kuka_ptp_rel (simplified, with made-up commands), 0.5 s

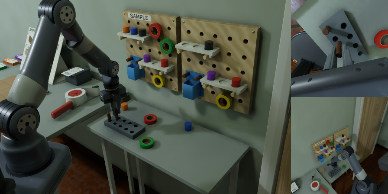R joints 25 46 93 2 38 112, 471 -183 93, 5 0 -100, 67 -74 3, 15. Torso joints 501. Camera -618 -588 793, 85 20 -48, 19 -98 -8

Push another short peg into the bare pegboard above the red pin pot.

PTP_REL {A1 15.91, A2 -8.33, A3 2.84, A4 18.07, A5 -5.00, A6 -20.29}
GRIP(0.1)
